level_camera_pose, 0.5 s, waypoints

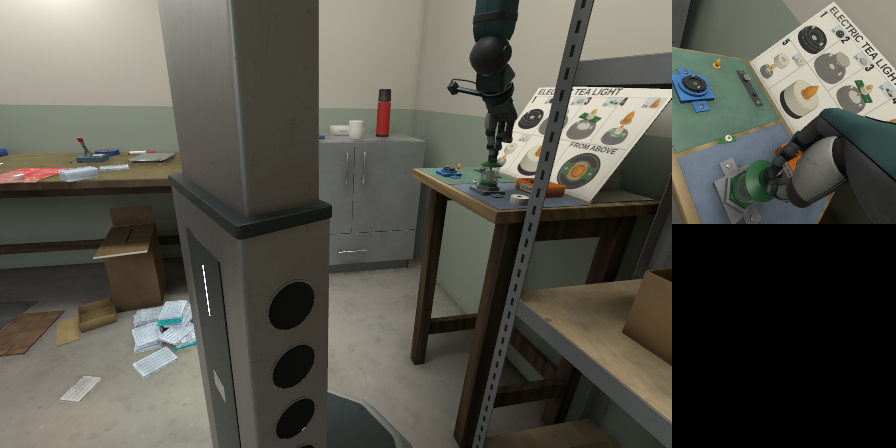R 398 126 856, 0 100 0, 81 0 59, 7, tips 11 30 124, 18 59 126, 7 45 69. Base. Camera 1034, 1 36 93, 100 -2 0
R600532464500600500581500559007t500500500i500500500m500500500 B500500500

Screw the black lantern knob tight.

R600532464500600500581500559014t506495499i497506500
